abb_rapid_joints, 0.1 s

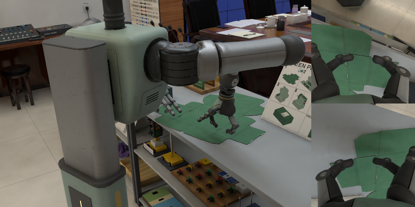R joints 90 37 -109 110 -64 -4 76, 470 -126 46, 1 14 -99, 8 99 14, 43, tips 0 -31 129, 23 103 129, 0 29 130, -23 103 129. L joints 93 46 -116 102 -60 2 50, 504 229 30, -1 -14 -99, 9 99 -14, 42, tips 0 31 129, 23 -103 129, 0 -29 130, -23 -103 129. Torso joints 738. Base. Camera -689 -826 738, 68 62 -38, 65 -75 -7
T_ROB_R: MoveAbsJ [90.4,36.6,-109.1,109.9,-64.3,-4.1,76.3], vmax, fine, tool0;
T_ROB_R: g_MoveTo 43.1;
T_ROB_R: Set_thumb [0.0,-31.4,128.8];
T_ROB_R: Set_index [23.0,102.9,128.8];
T_ROB_R: Set_middle [0.0,29.4,130.4];
T_ROB_R: Set_ring [-23.0,102.9,128.8];
T_ROB_L: MoveAbsJ [93.3,46.0,-116.2,102.0,-59.8,2.4,49.7], vmax, fine, tool0;
T_ROB_L: g_MoveTo 42.3;
T_ROB_L: Set_thumb [0.0,31.1,128.9];
T_ROB_L: Set_index [23.0,-103.0,128.8];
T_ROB_L: Set_middle [0.0,-28.9,130.2];
T_ROB_L: Set_ring [-23.0,-103.0,128.8];
Set_torso [738.1];
Set_base [0.0,0.0,0.0];

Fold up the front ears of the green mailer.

T_ROB_R: MoveAbsJ [87.4,36.0,-110.1,107.5,-62.0,-6.3,73.9], vmax, fine, tool0;
T_ROB_R: g_MoveTo 42.9;
T_ROB_R: Set_thumb [0.0,-31.6,128.6];
T_ROB_R: Set_index [23.0,102.3,128.9];
T_ROB_R: Set_middle [0.0,28.8,130.6];
T_ROB_R: Set_ring [-23.0,102.3,128.9];
T_ROB_L: MoveAbsJ [91.9,46.1,-116.4,101.3,-58.7,1.6,49.4], vmax, fine, tool0;
T_ROB_L: g_MoveTo 42.4;
T_ROB_L: Set_thumb [0.0,31.7,128.6];
T_ROB_L: Set_index [23.0,-102.4,128.9];
T_ROB_L: Set_middle [0.0,-29.3,130.8];
T_ROB_L: Set_ring [-23.0,-102.4,128.9];
Set_base [0.0,-0.1,0.0];
